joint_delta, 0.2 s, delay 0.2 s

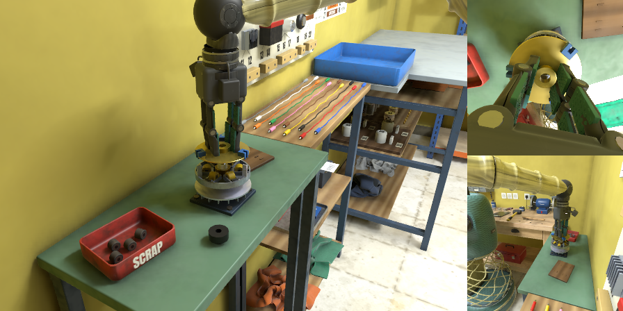R joints 134 38 54 99 -58 -80 -87, 745 -194 979, 1 0 -100, -72 -69 -1, 27. Torso joints 446. Camera 473 424 1294, 33 -83 -46, -93 -37 -1

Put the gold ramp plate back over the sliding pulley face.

R508507489527463537521491
